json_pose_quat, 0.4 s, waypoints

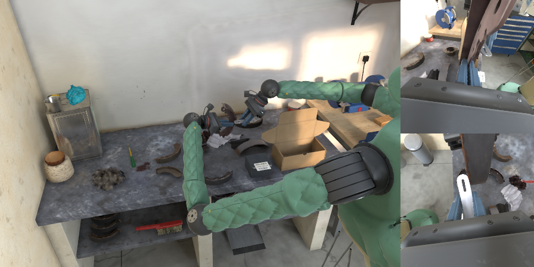R 784 182 343, 16 56 -81, 99 -3 17, 23. L 820 234 325, -6 -96 -28, -98 10 -16, 3. Base. Camera -413 845 1209, 78 -28 -57, -36 -93 -4
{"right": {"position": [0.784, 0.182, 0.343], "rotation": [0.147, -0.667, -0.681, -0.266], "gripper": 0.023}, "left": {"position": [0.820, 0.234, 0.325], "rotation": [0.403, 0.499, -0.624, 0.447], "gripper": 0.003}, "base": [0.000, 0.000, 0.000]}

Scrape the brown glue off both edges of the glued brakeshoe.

{"right": {"position": [0.773, 0.208, 0.423], "rotation": [0.063, -0.702, -0.689, -0.167], "gripper": 0.001}, "left": {"position": [0.819, 0.233, 0.324], "rotation": [0.404, 0.496, -0.625, 0.447], "gripper": 0.000}, "base": [0.000, 0.000, -0.001]}
